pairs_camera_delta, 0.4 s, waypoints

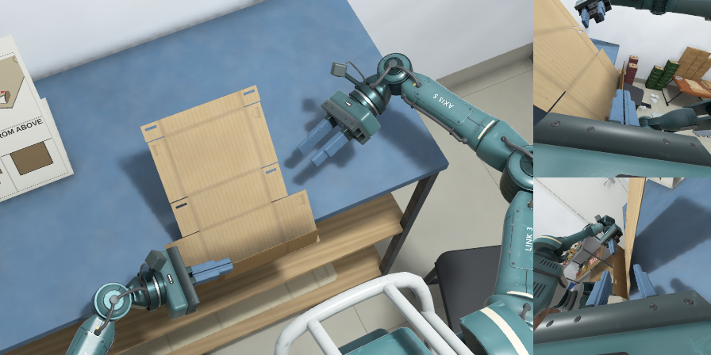R 81 -45 1295, -74 68 0, -42 -46 79, 40. L -75 159 1277, 88 -24 40, 40 83 -38, 0. Base. Camera 1262, 1 -44 -90

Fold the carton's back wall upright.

R: position x=-17 y=-1 z=+7 rotation rx=-13.4 ry=+3.8 rz=+8.1 grip=-1 | L: position x=+0 y=+0 z=+0 rotation rx=+0.1 ry=-0.1 rz=-0.1 grip=-1 | base forward=+0 left=+0 turn_left=+0.0
